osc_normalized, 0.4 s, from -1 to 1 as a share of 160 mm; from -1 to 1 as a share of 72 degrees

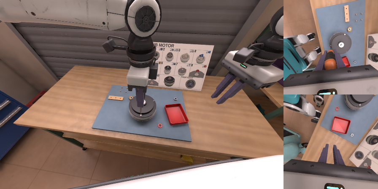R 342 -353 210, 0 1 -100, 100 7 0, 20. L 371 -41 216, 1 0 -100, 96 -29 1, 29. Base. Head -8 49. Camera 147 -11 510, 65 -9 -75, -14 -99 0

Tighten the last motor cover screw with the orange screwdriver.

[0.000, 0.000, 0.000, 0.000, 0.000, 0.000, 0.69, -0.005, 0.001, -0.048, 0.000, 0.000, 0.000, 1.00, 0.000, 0.000, 0.000, 0.000, 0.000]
